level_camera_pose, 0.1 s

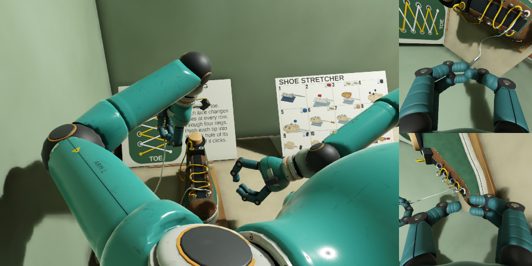R 73 495 701, -79 50 35, 44 86 -25, 13, tips 0 -16 129, 12 14 131, -12 14 131. L -104 369 748, -37 85 38, 34 50 -80, 0, tips 0 7 130, 12 -5 130, -12 -2 131. Base. Camera 613, -2 44 90, 100 5 0
R518624425421550535544586475013t500500500i500500500m500500500 L474592437463585538534550420000t500500500i500500500m500500500 B500500500

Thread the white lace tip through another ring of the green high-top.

Rt500500501i500499499 L475605435471591531555542427000t500496498i500502498m500503499
